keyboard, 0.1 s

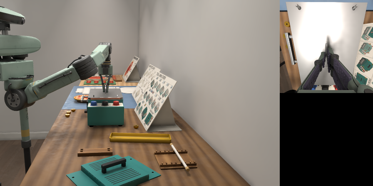R -201 305 1598, 0 100 0, 99 0 13, 6. Base. Camera 473, 0 20 98, 100 -2 0

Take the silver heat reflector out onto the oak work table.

> r8 x5
